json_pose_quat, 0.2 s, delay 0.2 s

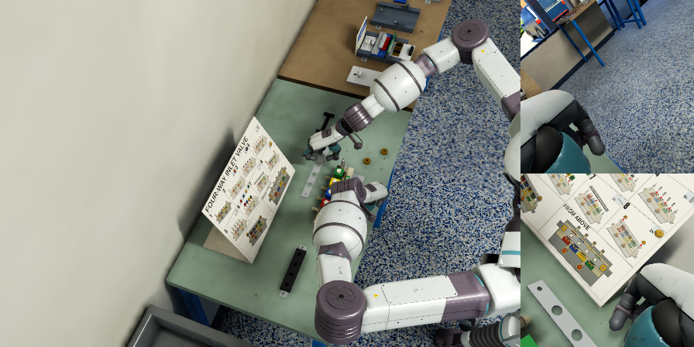R 742 -227 57, 4 1 -100, 93 37 4, 20, tips 24 30 134, 25 87 135, 9 54 93. L 491 -32 133, 0 -1 -100, 38 92 0, 25, tips 25 -27 133, 25 -90 136, 8 -55 93. Base. Camera 334 975 1772, 28 -50 -82, -91 -40 -7
{"right": {"position": [0.742, -0.227, 0.057], "rotation": [0.014, 0.563, 0.826, 0.014], "gripper": 0.020, "thumb": [0.024, 0.030, 0.134], "index": [0.025, 0.087, 0.135], "middle": [0.009, 0.054, 0.093]}, "left": {"position": [0.491, -0.032, 0.133], "rotation": [0.003, 0.195, 0.981, -0.002], "gripper": 0.025, "thumb": [0.025, -0.027, 0.133], "index": [0.025, -0.090, 0.136], "middle": [0.008, -0.055, 0.093]}, "base": [0.000, 0.000, 0.000]}

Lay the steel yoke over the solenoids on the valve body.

{"right": {"position": [0.750, -0.233, 0.034], "rotation": [0.020, 0.693, 0.721, 0.008], "gripper": 0.021, "thumb": [0.024, 0.029, 0.133], "index": [0.025, 0.086, 0.135]}, "left": {"gripper": 0.026, "thumb": [0.025, -0.026, 0.133]}}
